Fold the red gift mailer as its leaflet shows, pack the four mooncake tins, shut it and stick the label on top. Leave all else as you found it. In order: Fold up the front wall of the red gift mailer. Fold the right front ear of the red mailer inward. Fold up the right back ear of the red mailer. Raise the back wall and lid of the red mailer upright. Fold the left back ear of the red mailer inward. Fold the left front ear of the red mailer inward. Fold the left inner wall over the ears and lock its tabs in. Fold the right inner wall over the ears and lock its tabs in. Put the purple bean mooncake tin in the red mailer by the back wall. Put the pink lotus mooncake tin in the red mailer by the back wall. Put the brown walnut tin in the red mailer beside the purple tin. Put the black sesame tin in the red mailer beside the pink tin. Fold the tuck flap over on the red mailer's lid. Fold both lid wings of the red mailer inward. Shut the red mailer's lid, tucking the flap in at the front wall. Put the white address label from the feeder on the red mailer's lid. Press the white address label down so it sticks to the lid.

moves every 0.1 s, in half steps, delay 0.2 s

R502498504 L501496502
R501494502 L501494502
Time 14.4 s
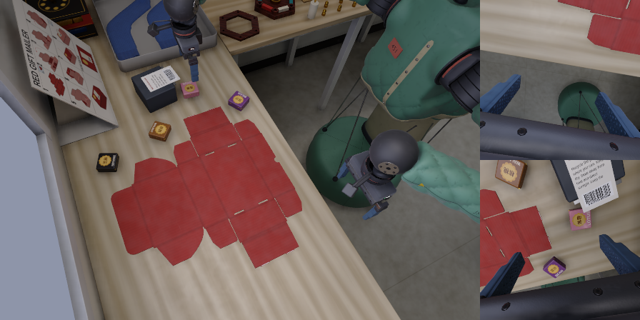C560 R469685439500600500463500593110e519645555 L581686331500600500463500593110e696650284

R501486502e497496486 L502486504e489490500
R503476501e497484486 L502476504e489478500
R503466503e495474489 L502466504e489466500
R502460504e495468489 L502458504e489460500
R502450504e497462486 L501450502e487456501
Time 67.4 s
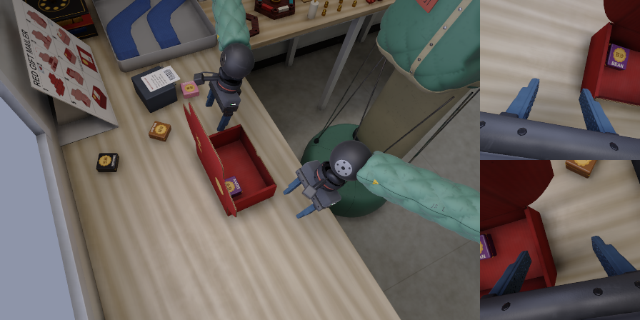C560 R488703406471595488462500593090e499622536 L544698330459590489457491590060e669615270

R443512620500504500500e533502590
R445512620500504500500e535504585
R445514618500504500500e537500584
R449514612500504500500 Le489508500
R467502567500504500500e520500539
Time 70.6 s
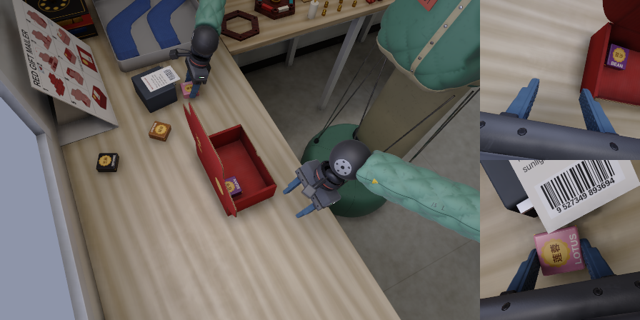C560 R465727452471595491468499595057e512629572 L544698330459590489457491590060e669615270

hold
R501498502
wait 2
R500498500
hold
R504492498
R514464486498500501500
R528432467
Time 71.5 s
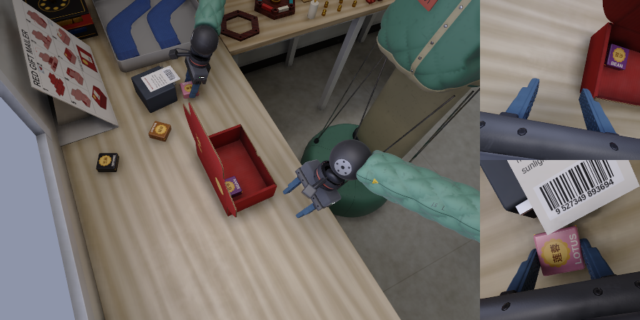C560 R465727453471595491468499595057e512629572 L544698330459590489457491590060e669615270

R546430442500498500500e479484459
R562448419500496500500e468490433
R562458403500496500500e463492420
R553462398500494500500e463500409
R546460395500494500500e464498400
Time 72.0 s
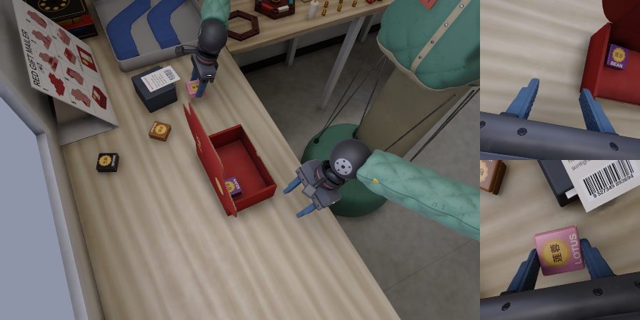C560 R474715441471595490467500594057e509626566 L544698330459590489457491590060e669615270

R541460395500494500500e466494395
R538458393e469498394
R537460394498496501500e475498396
R538464392498494501500e478498388
R534472393500494500500e482500388
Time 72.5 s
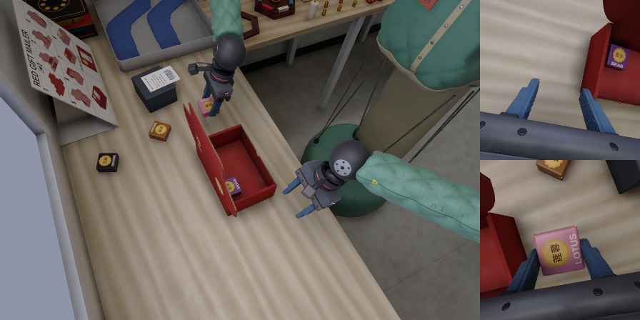C560 R486705413471595489463500593057e501624543 L543698330459590489457491590060e669615270

R526492390500494500500e487510380
R518512391e493516382
R511542411498496501500
R504570440
R501596465e508562445
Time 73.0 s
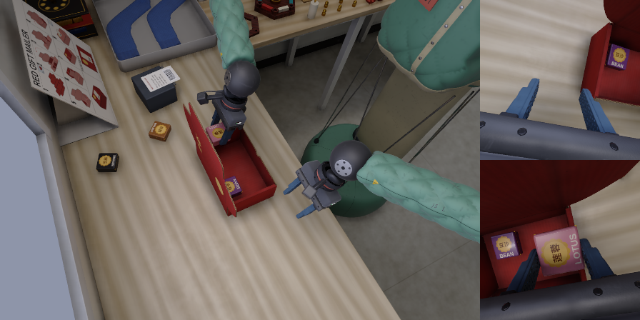C560 R493702383472595488459500591057e497623514 L544698330459590489457491590060e669615270

R499604481e510562455
R500582494
R501544502500498500517
hold
R500492506
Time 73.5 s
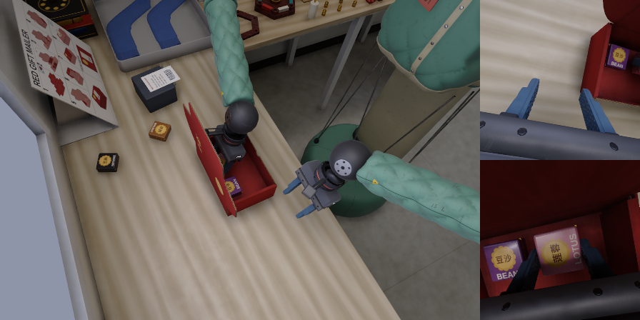C560 R494724373472595487458500591057e498636501 L544698330459590489457491590060e669615270

R505444513
R509400522500502500516e493456520
R509388537500504500500e492444533
R503404555500508500500e495454545
R490436586499516498500e498470570
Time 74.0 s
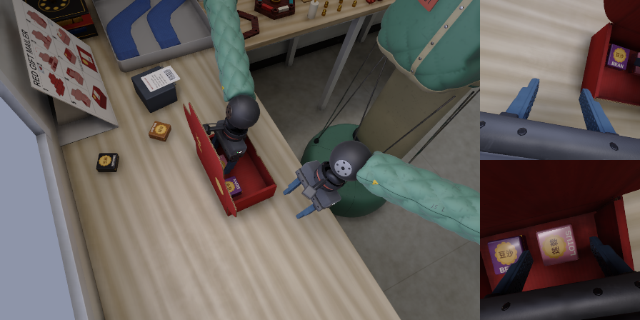C560 R495716375472595487457500591091e497632505 L544698330459590489457491590060e669615270

R477468613500522500500e503484592
R463488625500526500500e509498600
R452496621500526500500e513504594
R438508612500528500500e514506583
R426518595500528500500e514512566
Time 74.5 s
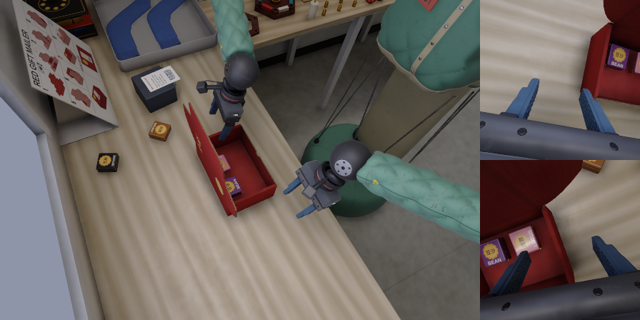C560 R491702398470595491471500596090e498623527 L544698330459590489457491590060e669615270

R409520568502532499500e507512527
R399520533502534499500e498518486
R388516496500538500500e490516448
R389512466500538500500e484518414
R393508440501536502500e483518390
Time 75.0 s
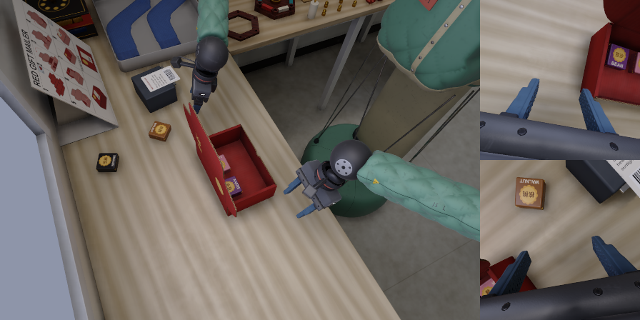C560 R469706419469595500499500600090e500625541 L544698330459590489457491590060e669615270

R408502434501530502500e486518382
R445500456499518503500e493514419
R480496482499508503500
hold
hold
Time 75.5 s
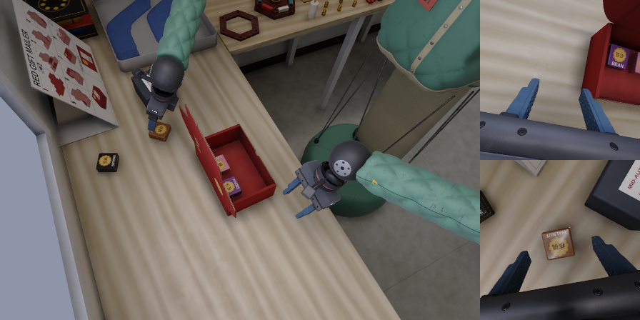C560 R444709407471595509527500596090e497627521 L543698330459590489457491590060e669615270

hold
hold
hold
R502540499500500500494
R503580497500500500488
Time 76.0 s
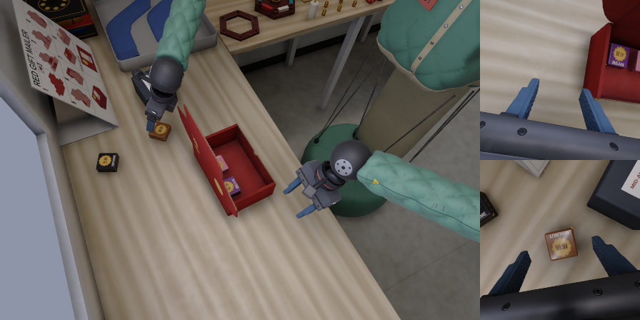C560 R444709406470595509528500596090e497627520 L544698330459590489457491590060e669615270

R504584498
R502560499500500500487e505532474
R503538503
R501516502
R501504502
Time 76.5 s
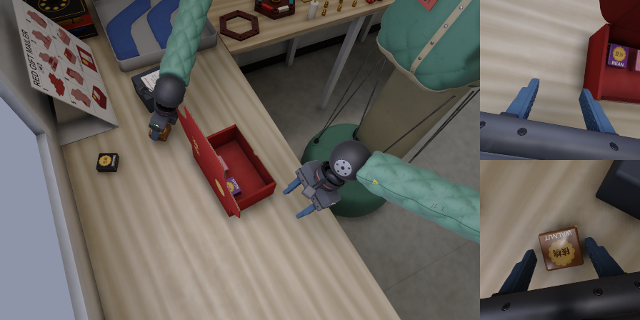C560 R444725406470595509528500596072e498635517 L543698330459590489457491590060e669615270

hold
hold
R501496502500500500478
hold
hold
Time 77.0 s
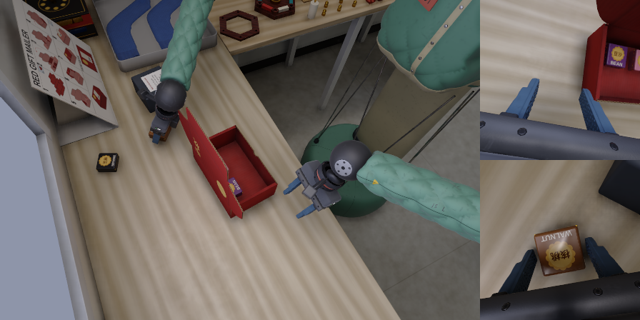C560 R444728406470595509528500596072e498636516 L544698330459590489457491590060e669615270

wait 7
R502496504
hold
hold
hold
R518460517497494499500 L510498509500490500500
R539426532497488499500 L518498517499482503500
R564426551498482501500e503466570 L513496516499486503500
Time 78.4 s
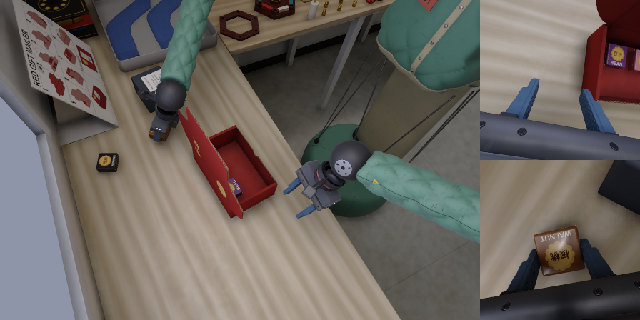C560 R444727406470595509528500596057e498636516 L544698330459590489457491590060e669615270

R587446559500476500500e507472575
R598456544502472499500e509482563 L501496502
R602458517501470497500e505486534
R603456482501468497500e500486504
R602456454500468500500e494488474
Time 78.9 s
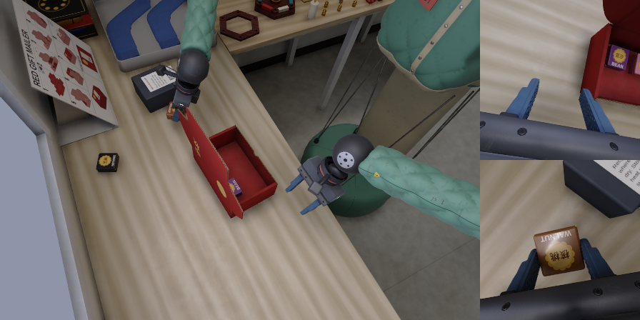C560 R462712417469595502510501599057e499628536 L546698332459590485449491586060e669616270

R595460426500470500500e488490444
R586464409500470500500e486492417
R574472401502472499500e487500404
R570476398500474500500e490502401
R570486396499474498500e493502393
